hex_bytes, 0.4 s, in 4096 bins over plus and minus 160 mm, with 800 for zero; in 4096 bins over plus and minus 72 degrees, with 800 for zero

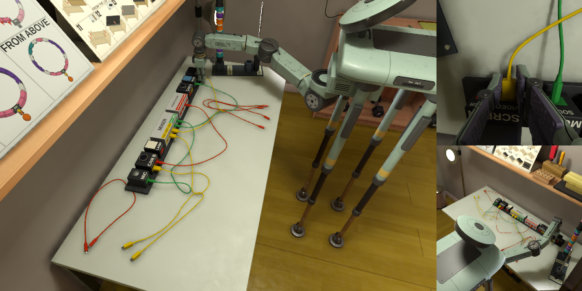R -97 929 1413, 3 99 11, -23 12 -97, 19. Base. Camera 984, 0 73 68, 100 1 0

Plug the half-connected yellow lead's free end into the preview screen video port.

7EE7FE8097FB80E7FEFFF7FC800800
